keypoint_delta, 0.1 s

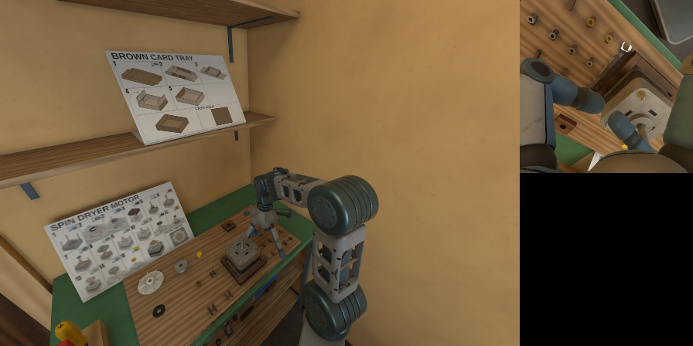R 8 593 527, -6 100 8, -80 0 -60, 13, tips 0 -16 128, 124 0 138, 0 16 128, -123 0 139. Base. Camera 731, 0 50 87, 100 0 0

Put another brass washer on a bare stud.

R544524511500500508495500500t500500500i500500500m500500500r500500500 B500500500
